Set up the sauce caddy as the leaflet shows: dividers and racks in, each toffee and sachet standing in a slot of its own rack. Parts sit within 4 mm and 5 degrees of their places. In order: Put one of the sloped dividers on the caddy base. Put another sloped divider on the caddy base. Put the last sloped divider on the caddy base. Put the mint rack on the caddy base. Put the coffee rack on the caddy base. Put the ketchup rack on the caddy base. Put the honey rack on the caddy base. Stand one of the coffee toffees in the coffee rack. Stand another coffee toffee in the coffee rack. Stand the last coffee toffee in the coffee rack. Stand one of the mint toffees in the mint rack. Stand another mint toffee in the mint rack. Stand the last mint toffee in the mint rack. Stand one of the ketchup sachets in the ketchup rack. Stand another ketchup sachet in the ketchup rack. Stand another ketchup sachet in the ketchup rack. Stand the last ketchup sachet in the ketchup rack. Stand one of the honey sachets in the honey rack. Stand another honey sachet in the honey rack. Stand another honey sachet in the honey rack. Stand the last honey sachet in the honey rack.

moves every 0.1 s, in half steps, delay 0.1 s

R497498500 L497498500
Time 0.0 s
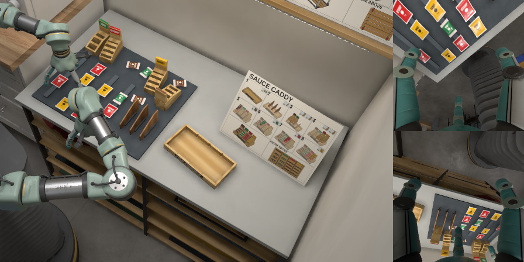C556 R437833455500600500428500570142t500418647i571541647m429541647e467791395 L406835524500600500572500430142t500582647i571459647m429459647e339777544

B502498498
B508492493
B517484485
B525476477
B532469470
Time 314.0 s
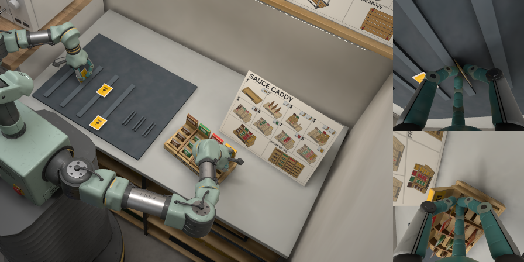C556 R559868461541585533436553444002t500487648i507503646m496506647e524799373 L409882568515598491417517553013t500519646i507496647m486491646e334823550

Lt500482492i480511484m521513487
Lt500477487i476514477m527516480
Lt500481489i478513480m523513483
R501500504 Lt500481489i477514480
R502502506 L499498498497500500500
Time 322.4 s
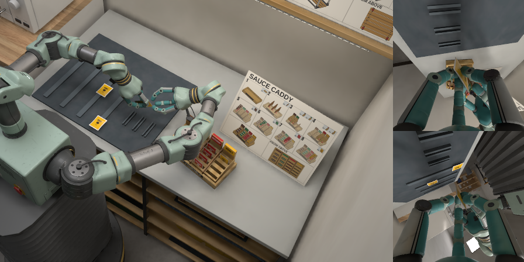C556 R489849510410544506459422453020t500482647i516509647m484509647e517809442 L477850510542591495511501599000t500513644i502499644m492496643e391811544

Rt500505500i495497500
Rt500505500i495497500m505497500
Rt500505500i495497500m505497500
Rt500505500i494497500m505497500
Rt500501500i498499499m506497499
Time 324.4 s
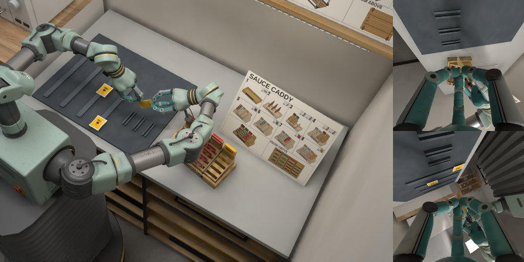C556 R491850509412546508457427447000t500492646i508505647m493502645e518809439 L469838511542591495512500599007t500516645i505497645m489495644e386802548

R578494437577458458500 L437486501524550512500t500523502i526485502m479488503
R588492427586448451500 L430528498533576517500t500519501i523487502m481488502
R590492423588440447500 L425558498540596522500t500510501i515492501m487492501
R591492422587434445500 L420576498540608525500t500503500
R590494423583428444500 L418584498538614526500
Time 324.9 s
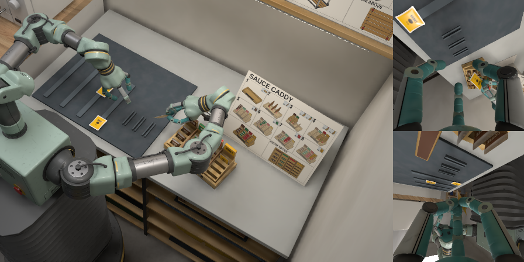C556 R508850495426567511468480407000t500492646i508505647m493502645e525802423 L456842511530595497557484581060t500539647i533481647m468481647e380796550

R590494423579422442500 L418588498534618527500
R590494423573418441500 L418588498529620528500
R591492422566414441500 L418588498523622530500
R591492422560410441500 L418588498519622531500
R590494423553406438500 L419586497514622532500
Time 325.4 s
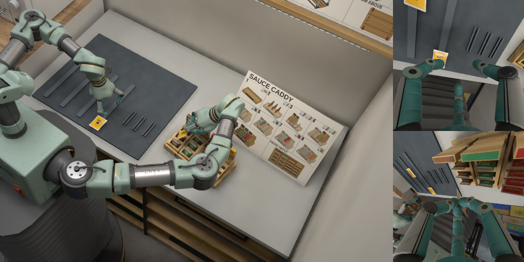C556 R526850480450585515523530407000t500492646i508505647m493502646e528796406 L440860511511599501599489511061t500539647i534481647m467481647e377793551

R590494423548404438500 L422584497510618530500
R590494423541400438500 L433570499507600525500
R588496424535400437500 L447554500503576520500
R582502429526404442500 L467530500500546513500
R572510437521416448500 L482514499
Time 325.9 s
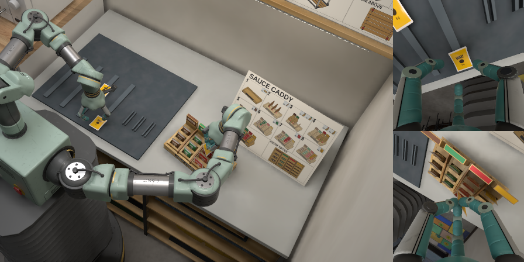C556 R545850466478596517584527453000t500492646i508505647m493502646e527792391 L428873511496600504587506451061t500539647i534481647m467481647e378793551

R553526454512438463500 L492504499500510503500
R531540471506462475500
R513540487
R504532495501492494500
hold
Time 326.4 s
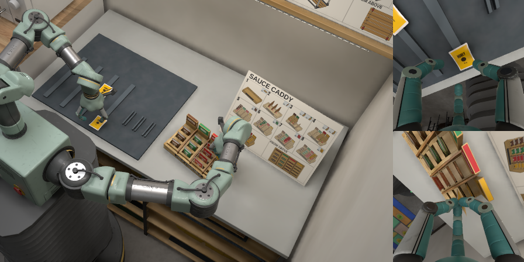C556 R552856460490598517597513480000t500492646i508505647m493502646e527794386 L427874511494600504584507447061t500539647i534481647m467481647e378793551

hold
hold
hold
R498500497500496500500 L494506499
R502502496503492500500 L493516501
R502508493503490500500 L488530501
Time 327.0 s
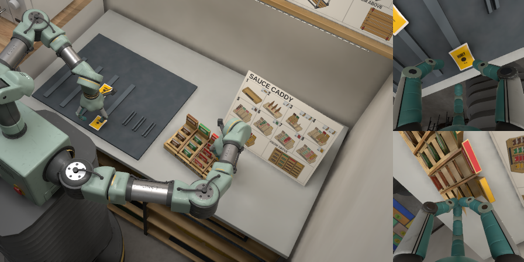C556 R552858459490598518597513481000t500492646i508505647m493502646e527794385 L427875511494600504584507447061t500539647i534481647m467481647e378794551

R504510495503488500500 L488540501
R503518498 L488544501
R504522502 L490542500
R504522499 L494532499500500500500
R505516496499500498500 L497520500t500496500i496502500m504502500
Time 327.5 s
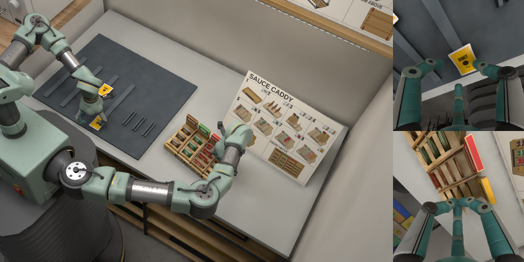C556 R554861459489598518598514487000t500492646i508505647m493502646e527796386 L426882512494600504584507447061t500539647i534481647m467481647e378799551

R499512498493500491500e503496518 L502510496t500495500m505503500
R490512503485498481500e504492522 L504504495501500502500t500499500i492504500m508504500
R483514508487498470500e502492516 L507502492t500501500i495503500m505503500
R479518509495496464500 L509502493502500503500i493504500m507504500
R482522503512492463500 L513498490503500508500t500499500i498501500m502501500
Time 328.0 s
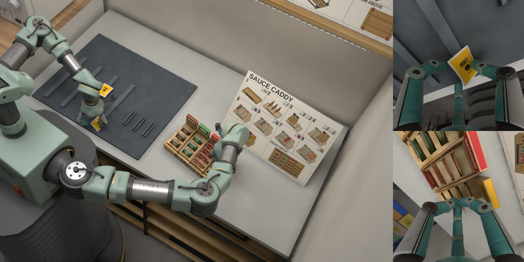C556 R553865459498599512599503488000t500492646i508505647m493501645e527795387 L427885511494600504584507447050t500537647i527484647m474485647e380800550

R486524498527488464500i484488489 L516494488507500512500t500492498i493504497m507504497
R488524494537486466500 L516490488508500514500t500490498i493504497m507504497
R488522494538486468500 L515488486508500514500t500498500i498502500m502502500
R489514496532488476500 L513490490t500494501i493504502m507504502
L512490493t500491501i494504502m507504502
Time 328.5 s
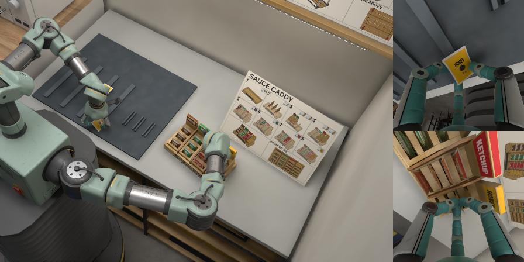C556 R552870459520593530598481493001t500492646i508504647m493500645e524799374 L430884509486599508583516447035t500531646i520488645m480489645e389798546

R497504500509496493500i483490489 L511492494t500489501i491505501m509505501
R498502501 L509492495t500496501i495503500m505503500
L505494496t500495500i495503500m505503500
Lt500494500i495503500m505503500
Li495503500m505503500
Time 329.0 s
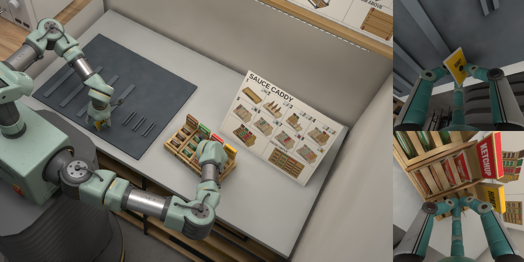C556 R551870460523590536597477494001t500492646i509504647m492499645e523799372 L432883508485598509583518448014t500520647i511493647m489494647e391798545

Lt500494500i495503500m506503500
Lt500494499i494503499m505503499
Lt500495498i494503496m506504496
Lt500487493i484510488m517510488
Lt500480487i475515478m526515478
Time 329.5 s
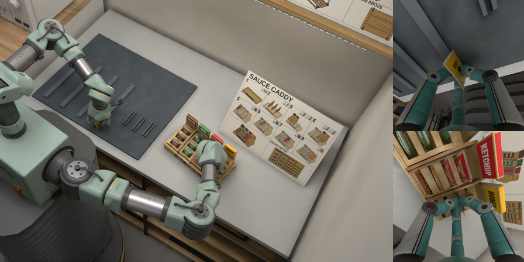C556 R551870460523590536597477494001t500492646i509504647m492499645e523799372 L432882508485598509583518448003t500514647i507496647m494496648e391798545

Lt500478486i473515477m527515476
Lm527515476
hold
Lm527515477
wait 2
R501500502
R502500503m516496491
R504500505
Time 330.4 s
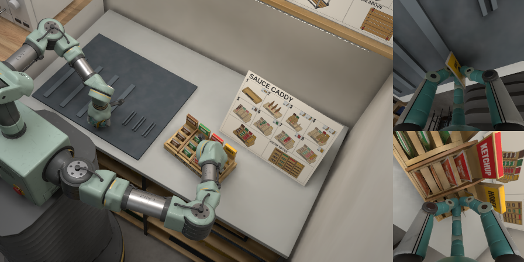C556 R551870460523590536597477494001t500492646i509504647m492499645e523799372 L432882508485598509583518448000t500512646i506498645m495498646e391798545

R502500503502500499500t500508496i487492492m512497494
R501498502503500498500t500503499i495497498m504499498
R500496500506500495500t500499500i501500500m499501500
R499494498508500494500t500498500i502501500m498501500
R499494498508500494500t500497499i503501499m497502500
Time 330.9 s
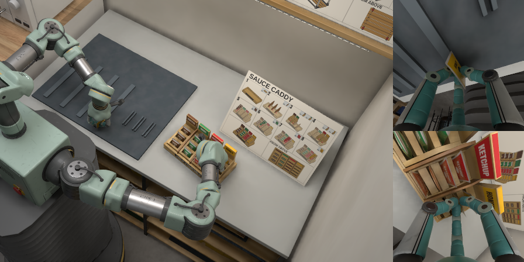C556 R552870460525589537597476494004t500490647i510505648m491500645e523799371 L432883508485598509583518448000t500512645i506498645m495498646e391798545

R496492498t500496499i503502499m497502500 Li473515478
Rt500495500i505503499m494506501
Rt500495501m495507501
R497496500i502502500m497506501
hold
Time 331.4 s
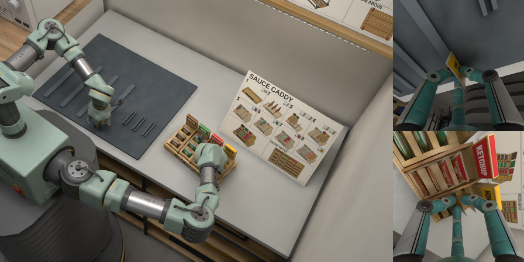C556 R552869460527588540596474493017t500484646i515508647m485506646e523799369 L432882508485598509583518448000t500512646i505498645m495498646e391798545

hold
hold
R497472500 L497486500
R496448501t500499500i501500499m499501500 L499474498
R485426509499498506500 L506452498499506496500
